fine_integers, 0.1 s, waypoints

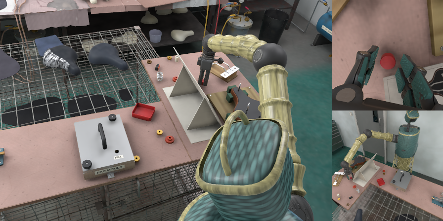R 910 -552 905, 0 0 -100, -73 68 0, 46. Base. Camera -99 324 1906, 61 -39 -69, -48 -87 7
91009,-55207,90542,12541,-28796,24,4623,0,0,0

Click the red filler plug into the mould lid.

90959,-55236,90555,12422,-28879,78,872,35,2,1
